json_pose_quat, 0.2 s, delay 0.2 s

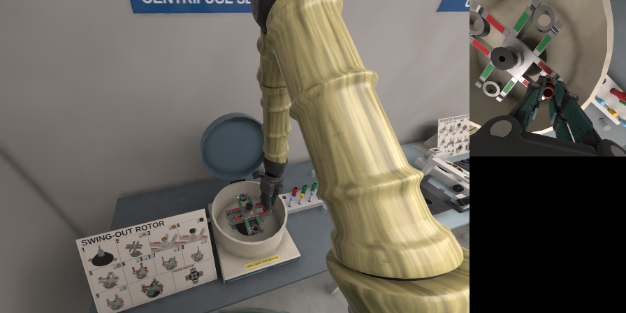R 596 -319 188, 0 1 -100, 40 -92 -1, 18. Base. Camera 133 -26 854, 75 -23 -62, -29 -96 0
{"arm": {"position": [0.596, -0.319, 0.188], "rotation": [0.004, -0.979, -0.204, -0.001], "gripper": 0.018}, "base": [0.000, 0.000, 0.000]}

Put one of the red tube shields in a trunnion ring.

{"arm": {"position": [0.596, -0.319, 0.180], "rotation": [0.003, -0.979, -0.204, -0.002], "gripper": 0.000}}
